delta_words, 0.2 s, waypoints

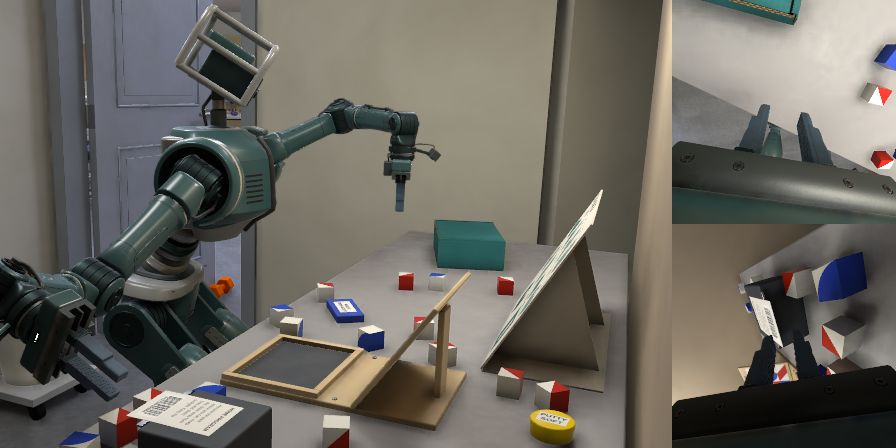R -270 367 805, 81 47 -35, -42 88 19, 22. L 172 295 1753, 0 100 0, -10 0 -99, 34. Base. Camera 1218, 1 19 98, 100 -3 0

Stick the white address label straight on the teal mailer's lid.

R right 14 down 11 near 6 tipaway 0 B500500500
